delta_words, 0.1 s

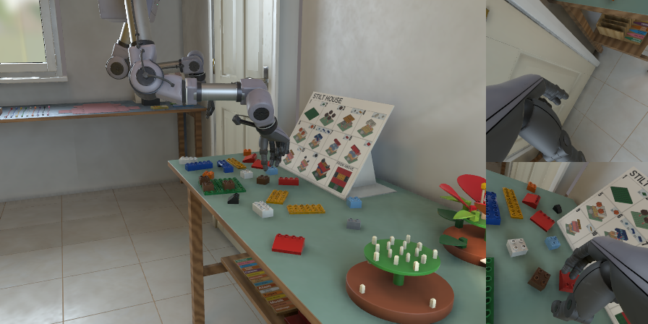R 84 357 1291, 0 100 0, 48 0 87, 44, tips 15 17 124, 23 76 125, 5 76 125, -11 41 66, -27 38 60. L -209 277 1928, -49 85 20, -87 -48 -14, 96, tips 15 12 123, 26 -105 124, 5 -106 125, -16 -106 122, -39 -101 104. Base. Camera 428, 0 26 97, 100 0 0

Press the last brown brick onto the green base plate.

R right 5 away 2 ccw 1 close 1t500501500i500500500m500500500r500500500l500500500 L right 0 tipaway 0l500499499
